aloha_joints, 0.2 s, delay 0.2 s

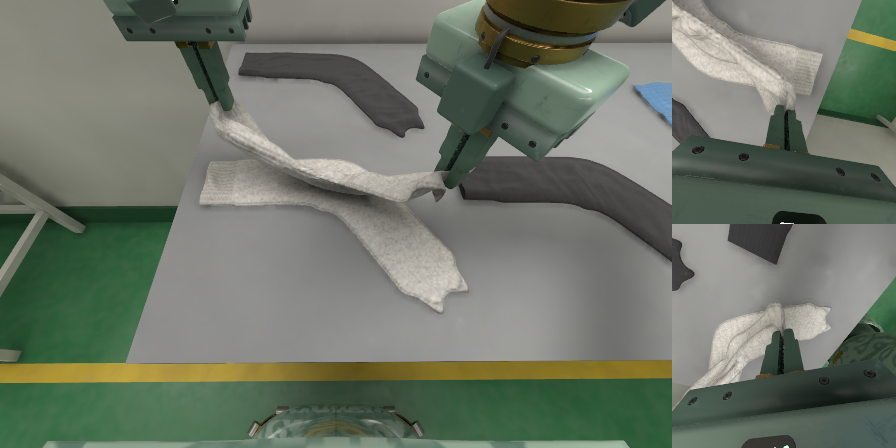R joints 117 33 -67 124 -124 138 95, 437 -115 263, -1 2 -100, -80 -60 0, 4. L joints 137 34 -98 100 149 -113 102, 553 139 261, -1 0 -100, 1 100 0, 3. Torso joints 99. Base. Head 0 60. Camera 256 0 471, 50 0 -87, 0 -100 0
[2.397, 0.587, -1.709, 1.748, 2.593, -1.968, 1.779, 0.02, 2.046, 0.577, -1.166, 2.160, -2.158, 2.403, 1.666, 0.03, 0.099, 0.000, 0.000, 0.000, -0.001, 1.048]

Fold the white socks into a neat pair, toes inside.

[2.358, 0.499, -1.705, 1.593, 2.567, -1.977, 1.720, 0.00, 2.065, 0.636, -1.222, 2.084, -2.177, 2.372, 1.545, 0.01, 0.099, 0.000, 0.000, 0.000, -0.001, 1.046]
